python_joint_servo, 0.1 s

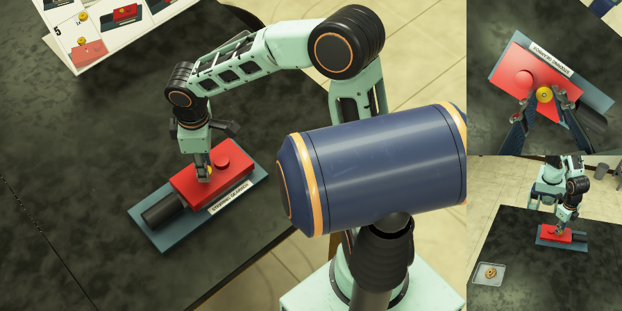R joints 28 26 50 115 -26 50 -17, 444 99 93, 1 0 -100, -80 60 -1, 30. Torso joints 396. Base. Camera -291 432 1295, 49 -28 -83, -59 -80 -9
arm.servo_j([0.487, 0.454, 0.874, 2.003, -0.453, 0.881, -0.290])
arm.gripper.move(0.030)
torso.move(0.396)
base.move(0.000, 0.000, 0.000)

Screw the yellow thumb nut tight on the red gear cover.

arm.servo_j([0.403, 0.420, 0.763, 2.001, -0.382, 0.859, 0.106])
arm.gripper.move(0.000)
torso.move(0.397)
